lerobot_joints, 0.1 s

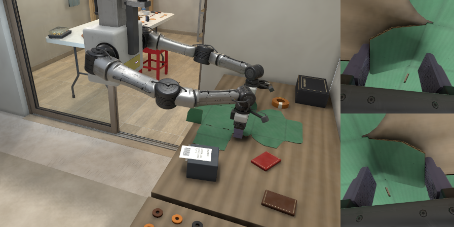R joints 78 12 -72 41 72 -90 28, 709 -149 32, 0 4 -100, 0 -100 -4, 73. L joints 79 11 -75 40 75 -89 29, 709 141 32, 0 -4 -100, 1 -100 4, 72. Torso joints 243. Base. Camera 802 -1311 739, -30 82 -49, 93 36 3
{"right_j1.pos": 77.7, "right_j2.pos": 11.6, "right_j3.pos": -72.1, "right_j4.pos": 41.1, "right_j5.pos": 72.4, "right_j6.pos": -89.5, "right_j7.pos": 27.6, "right_grip.pos": 77, "left_j1.pos": 78.6, "left_j2.pos": 10.9, "left_j3.pos": -74.9, "left_j4.pos": 40.4, "left_j5.pos": 75.1, "left_j6.pos": -88.7, "left_j7.pos": 28.6, "left_grip.pos": 77, "t1.pos": 242.9, "forward.pos": 0.0, "left.pos": 0.0, "turn_left.pos": 0.0}

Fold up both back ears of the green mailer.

{"right_j1.pos": 78.8, "right_j2.pos": 11.1, "right_j3.pos": -71.3, "right_j4.pos": 42.1, "right_j5.pos": 72.9, "right_j6.pos": -91.0, "right_j7.pos": 28.3, "right_grip.pos": 59, "left_j1.pos": 79.8, "left_j2.pos": 10.4, "left_j3.pos": -74.3, "left_j4.pos": 41.7, "left_j5.pos": 75.3, "left_j6.pos": -90.0, "left_j7.pos": 29.6, "left_grip.pos": 59, "t1.pos": 242.5, "forward.pos": 0.0, "left.pos": -0.1, "turn_left.pos": 0.0}
